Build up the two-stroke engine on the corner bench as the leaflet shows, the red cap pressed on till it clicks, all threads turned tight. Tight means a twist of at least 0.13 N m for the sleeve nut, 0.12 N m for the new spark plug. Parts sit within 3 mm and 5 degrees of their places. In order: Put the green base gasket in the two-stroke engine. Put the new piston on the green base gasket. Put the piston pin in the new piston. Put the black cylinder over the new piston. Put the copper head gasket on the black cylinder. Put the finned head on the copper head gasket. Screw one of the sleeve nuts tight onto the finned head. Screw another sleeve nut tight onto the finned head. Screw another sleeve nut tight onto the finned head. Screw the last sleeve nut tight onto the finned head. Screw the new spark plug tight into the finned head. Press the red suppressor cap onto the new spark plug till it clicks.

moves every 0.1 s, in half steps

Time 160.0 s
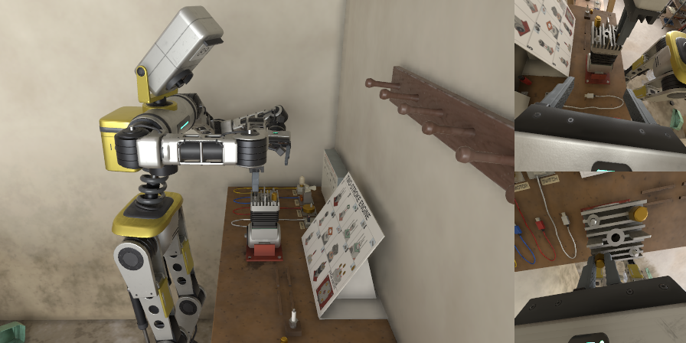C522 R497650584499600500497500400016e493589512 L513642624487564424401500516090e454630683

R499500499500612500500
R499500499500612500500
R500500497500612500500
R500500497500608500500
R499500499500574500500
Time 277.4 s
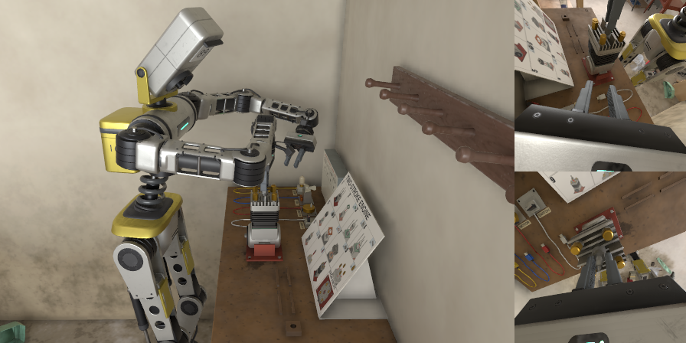C522 R504646575500600499492499400019e492598505 L529642619462564433413500549028e483597681

R500500500500382500500
R500500500500382500500
R500500500501382501500
R500500500501382501500
R500500500500384500500
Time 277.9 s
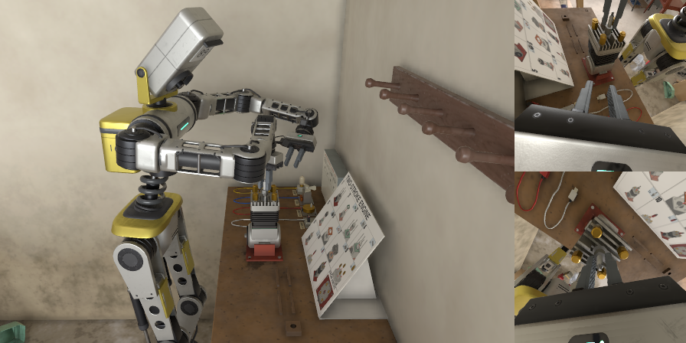C522 R504646576500600500586500449019e492595505 L529642619462564433413500549028e483597681

R500500500500384500500
R500500500500382500500
R500500500500382500500
R500500500500382500500
R500500500500382500500
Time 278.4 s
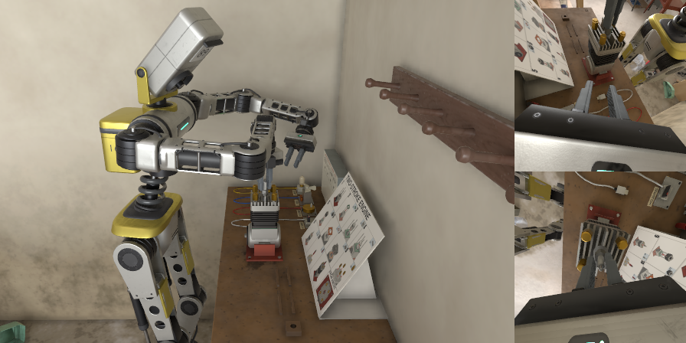C522 R504646576500600500583500555019e492594504 L529642619462564433413500549028e483597681

R500500500500382500500
R500500500500382500500
R500500500500382500500e500502500
R500500500499382501500
R500500500499386501481
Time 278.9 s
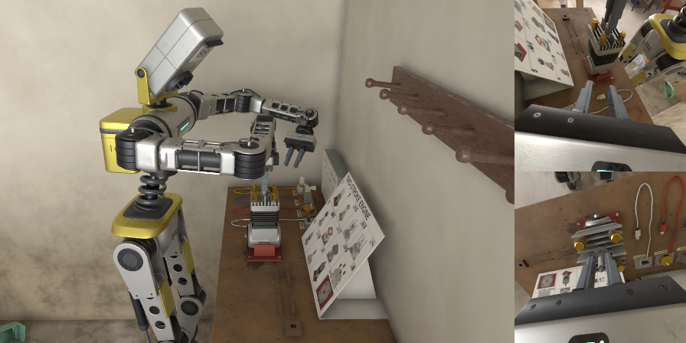C522 R504646576500600500486500599019e492593504 L529642619462564433413500549028e483598681

R500498500500424500500
R501500499500470500500
hold
R501500499500504500500
R501500499500540500500
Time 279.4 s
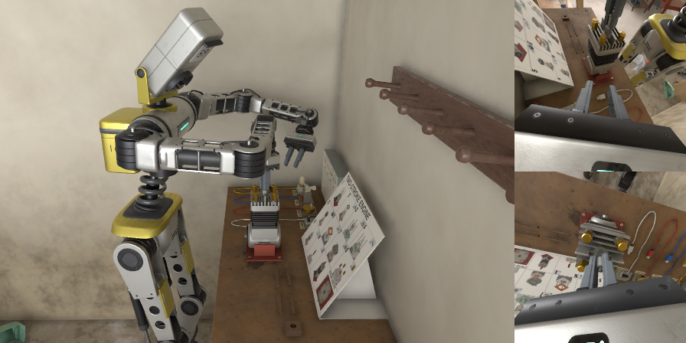C522 R504646576500600500454500589009e493593504 L529642619462564433413500549028e483598681

R501500499499588499500
R500500497499612499500
R500500497500618500500
R500500497500620500500
R501500496499620499500
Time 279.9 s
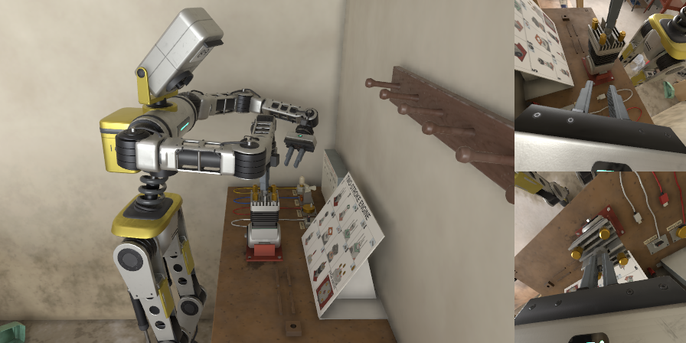C522 R504646576500600500548500588009e493593505 L529642619462564433413500549028e483598681

R501500496499620499500
R501500496500620500500e499514499
R500500494500620500500
R500500494499620499500
R499500496497620500500
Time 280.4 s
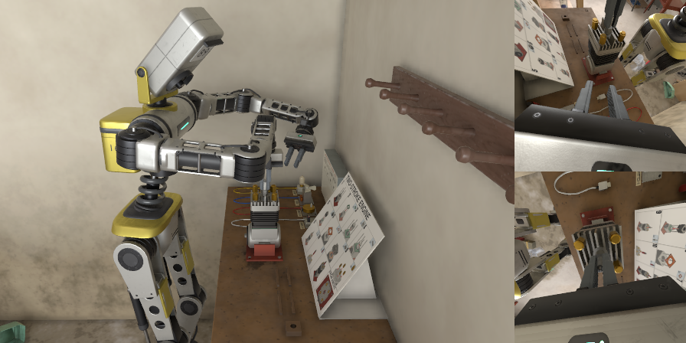C522 R505646576500600500600500495009e492596505 L529642619462564433413500549028e483597681

R499500496499620501500
R497500494500620500500
R497500494500620500500
R497500494499620501500
R496500496499618501500
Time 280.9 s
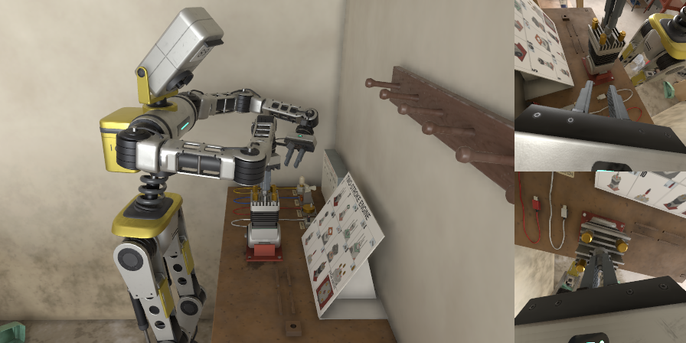C522 R505646576500600501539500408009e492597505 L529643619462564433413500549028e483597681

R496500496499618501500
R496500496499620501500
R497500497499620501500
R496500499499620501500
R496500499500620500500
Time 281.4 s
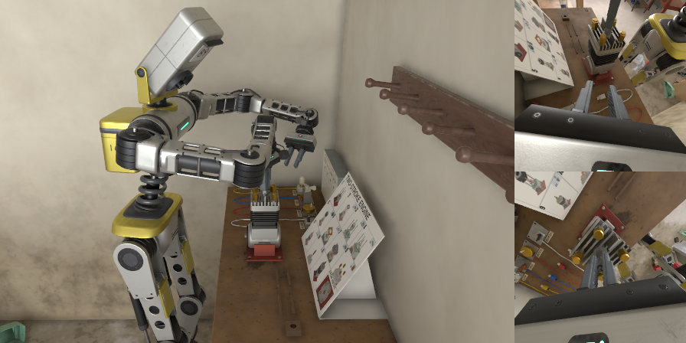C522 R505646576500600500434500425009e492599505 L529642619462564433413500549028e483597681

R496500499500616500500
R497500500501578501500
R499500499501532501500
hold
hold
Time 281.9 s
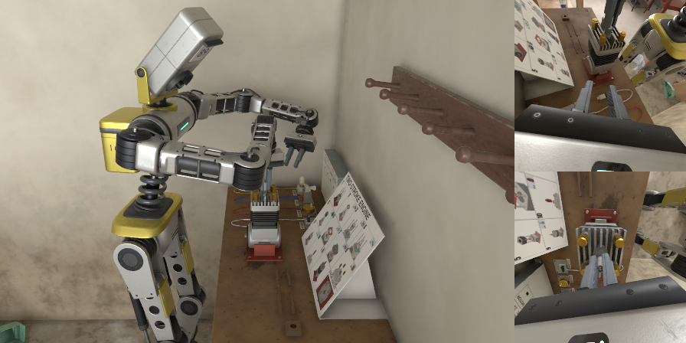C522 R505646576500600500404500473009e492601505 L529642619462564433413500549028e483597681

R497500500500500500510
hold
hold
R500500500
R500500500500496500500
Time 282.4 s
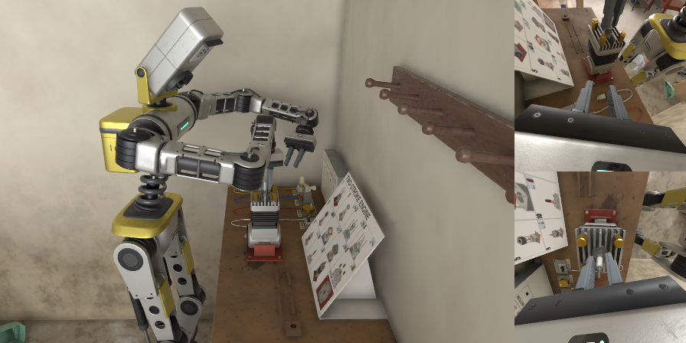C522 R504646576500600500404500473019e492601505 L529642619462564433413500549028e483597681

R500500500500460500500
R500500500500414500500
R500500500500388500500
R500500500500382500500
R500500500500382500500
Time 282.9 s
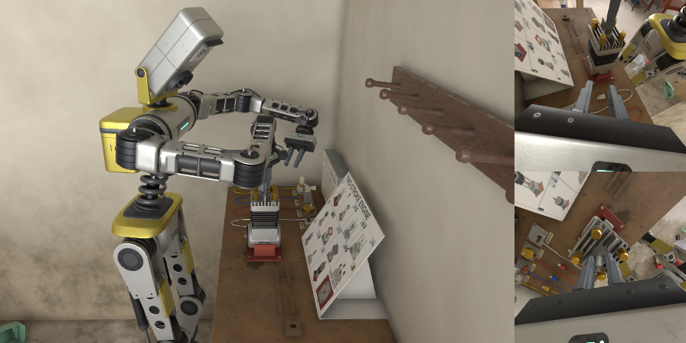C522 R504646576500600500450500414019e492599505 L529642619462564433413500549028e483597681

R500500500500382500500e500500500
R500500500500382500500
R500500500500384500500
R500498500500384500500
R500500500500382500500
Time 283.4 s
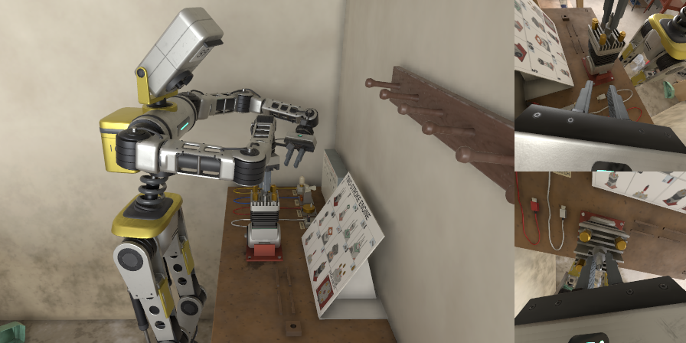C522 R504646576500600500555500417019e492597505 L529642619462564433413500549028e483597681

R500500500500382500500
R500500500500382500500
R500500500500382500500
R500500500500382500500
R501500499500382500500
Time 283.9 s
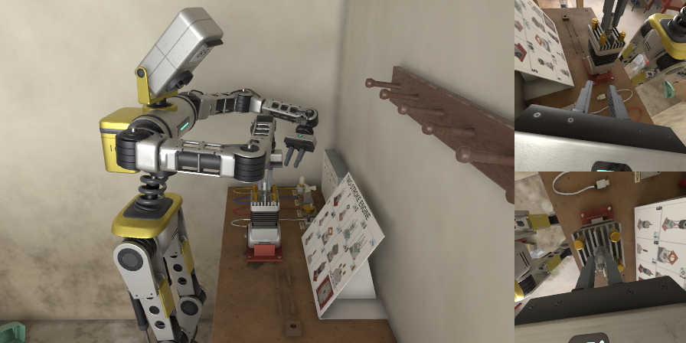C522 R504646576500600500599500514019e492595504 L529642619462564433413500549028e483597681

R501500499500382500500
R500500500500382500500
R500500500500384500500
R500500500500384500500
R500500500500382500500
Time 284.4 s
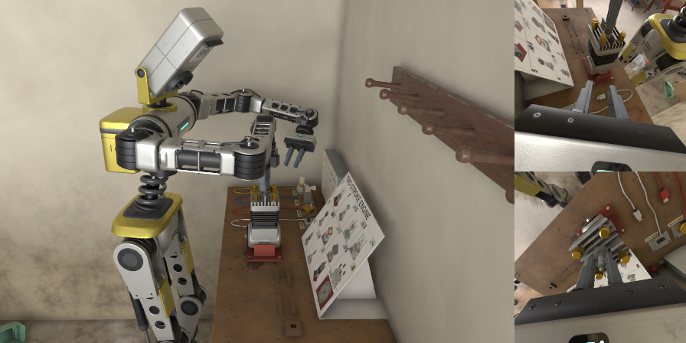C522 R504646575500600500531499595019e492593504 L529642619462564433413500549028e483597681

R500500500500382500500
R500500500500386500480
R500500500499422499500
R501500499497470500500
hold
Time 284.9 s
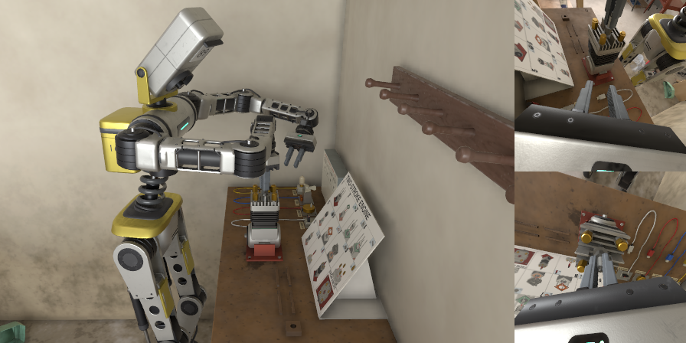C522 R504646576500600500454500589009e493592504 L529642619462564433413500549028e483597681

R501500499500504500500
R501500499500540500500
R501500499500588500500
R501500499500612500500
R500500497500618500500
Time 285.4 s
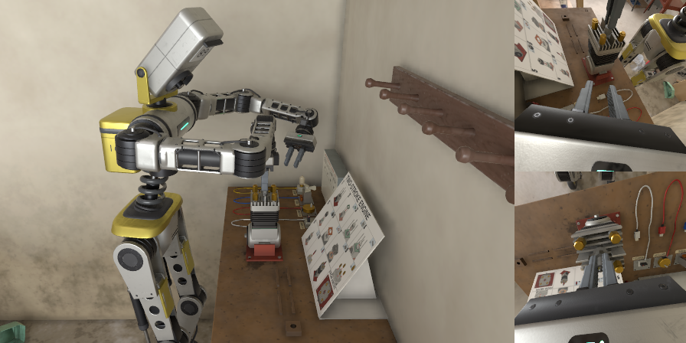C522 R504646576500600500505500600009e493593504 L529642619462564433413500549028e483597681

R500500497500620500500e500510503
R501500496500620500500
R501500496500620500500
R501500496500620500500
R500500494500620500500
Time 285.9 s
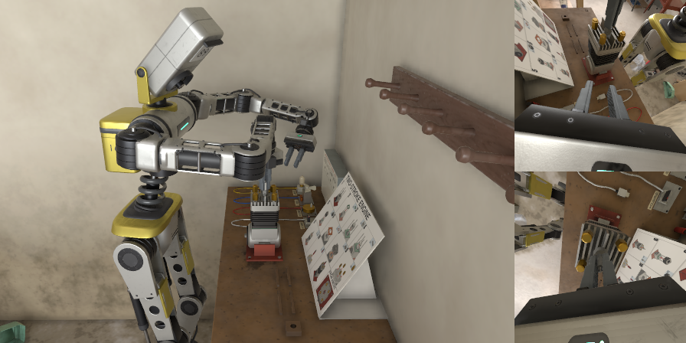C522 R505646576500600500592500539009e492595505 L529642619462564433413500549028e483597681

R500500494500620500500
R500500494500620500500
R497500494499620501500
R497500494499620501500
R497500494499620501500
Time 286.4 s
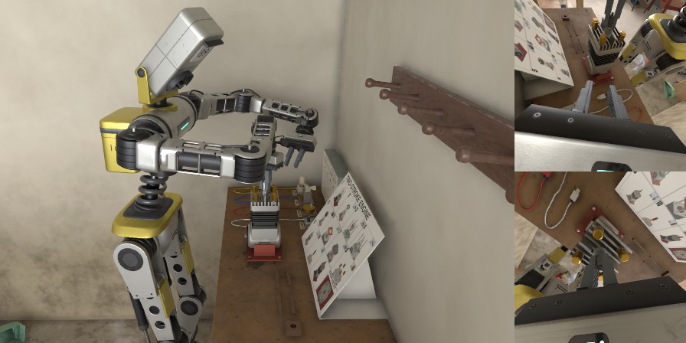C522 R505646576500600501575500434009e492596505 L529643619462564433413500549028e483597681

R497500494499620501500e499516501
R496500496499620501500
R496500496499620501500
R496500496499618501500
R497500497499618501500
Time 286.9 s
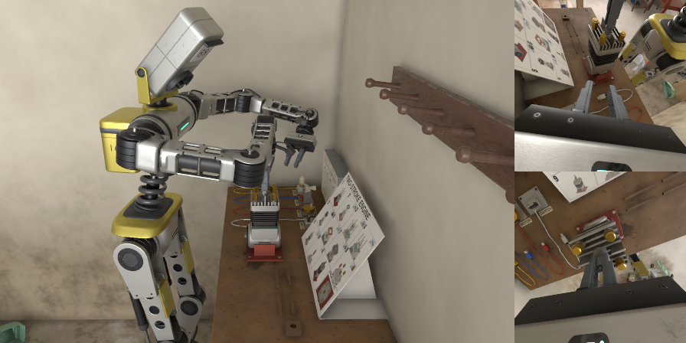C522 R505646576500600500473500404010e492599505 L529642619462564433413500549028e483597681

R496500499500620500500
R496500499500620500500
R496500499501616501500
R497500500500580500500
R497500500500532500500
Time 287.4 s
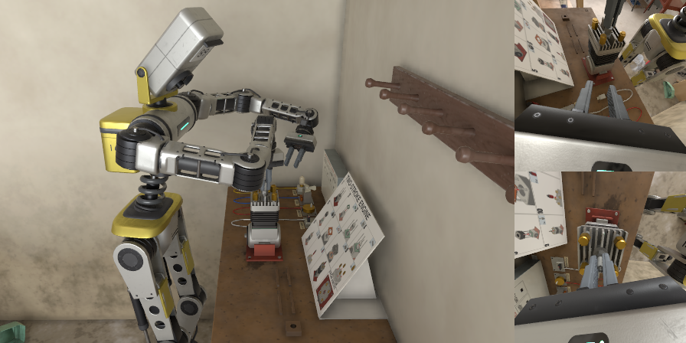C522 R505646576500600500405500470010e492601505 L529642619462564433413500549028e483597681

hold
hold
R497500500501500501510
R497500500500500500509
hold
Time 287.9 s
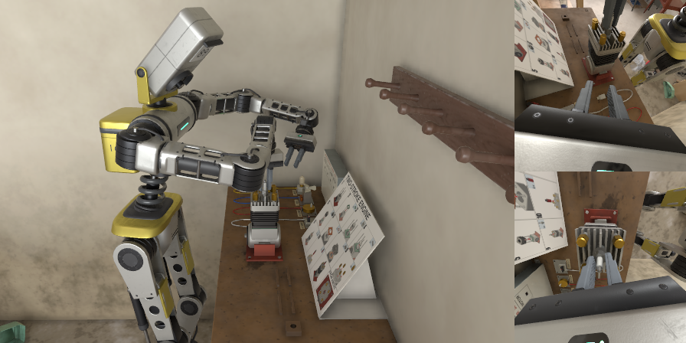C522 R504646576500600500404500473019e492601505 L529642619462564433413500549028e483597681

R500500500
R500500500501482501500
R500500500501438501500
R500500500500400500500
R500500500500384500500
